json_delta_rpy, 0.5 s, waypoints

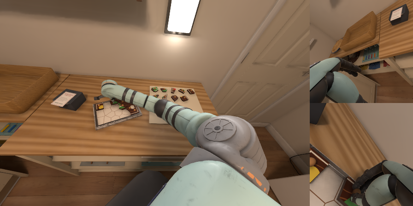R 649 -209 47, 0 0 -100, 91 -41 0, 6, tips 12 29 104, 20 47 105, 5 49 105. L 375 418 302, 0 0 -100, -100 0 0, 81, tips 13 10 103, 18 -89 104, 3 -90 105. Base. Head -42 42. Camera 125 -55 578, 46 -50 -73, -67 -74 9

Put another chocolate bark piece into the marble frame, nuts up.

{"right": {"position": {"x": 1.2, "y": -4.7, "z": -9.2}, "grip": 0.00, "thumb": {"thumb_x": 0.6, "thumb_y": 10.1, "thumb_z": -3.0}, "index": {"index_x": -0.6, "index_y": -5.3, "index_z": -1.8}, "middle": {"middle_x": 0.0, "middle_y": -4.9, "middle_z": -2.0}}, "left": {"position": {"x": 0.0, "y": 0.1, "z": 0.0}, "rotation": {"roll": 0.1, "pitch": 0.0, "yaw": 0.0}}, "base": {"forward": 0.1, "left": 0.2, "turn_left": 0.0}, "head": {"pan": 0.1, "tilt": 0.0}}
